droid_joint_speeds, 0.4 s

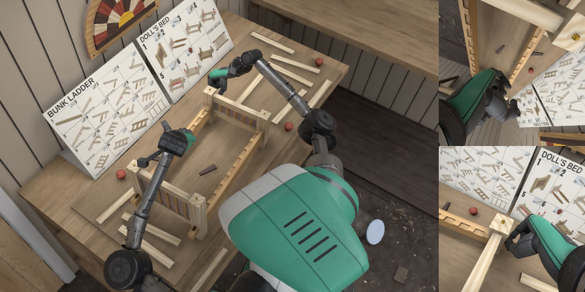R joints 64 61 -33 61 89 -72 -10, 605 -469 119, -4 34 -94, 100 8 -1, 0, tips 16 36 124, 16 54 126, 7 45 63, -10 43 56, -22 42 51. L joints 93 7 -64 90 65 -76 -123, 553 -171 271, 80 -54 -25, 40 18 90, 16, tips 17 -25 106, 17 -69 108, 7 -44 74, -10 -40 66, -21 -39 60. Torso joints 210. Base. Camera -45 387 1320, 34 -46 -82, -81 -59 0

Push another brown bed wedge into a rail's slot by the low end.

[0.00, 0.01, 0.00, 0.02, 0.00, -0.01, 0.01, 1.00, -0.004, -0.041, 0.014, -0.007, 0.046, 0.018, 0.000, 0.000, 0.000, 0.000, 0.000, 0.000, 0.000, 0.000, 0.000, 0.00, 0.01, 0.00, 0.01, 0.00, 0.00, 0.01, 0.84, 0.000, 0.000, 0.000, 0.000, 0.000, 0.000, 0.000, 0.000, 0.000, 0.000, 0.000, 0.000, 0.000, 0.000, 0.000, 0.000, 0.000, 0.000, 0.000]
